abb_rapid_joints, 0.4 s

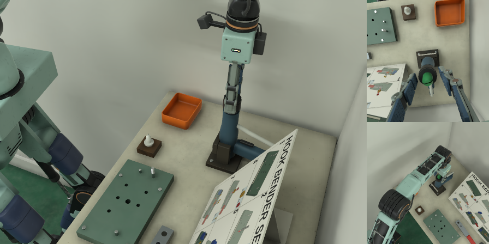R joints -11 38 -2 77 1 66 -171, 601 98 212, -1 0 -100, -1 100 0, 54. Torso joints 372. Base. Camera 682 -602 791, -20 70 -69, 96 27 0
MoveAbsJ [-10.9,38.3,-1.7,76.6,1.0,65.7,-171.4], vmax, fine, tool0;
g_MoveTo 54.1;
Set_torso [371.8];
Set_base [0.0,0.0,0.0];

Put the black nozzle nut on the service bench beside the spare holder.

MoveAbsJ [-15.9,38.5,-9.5,77.3,6.2,65.2,-133.6], vmax, fine, tool0;
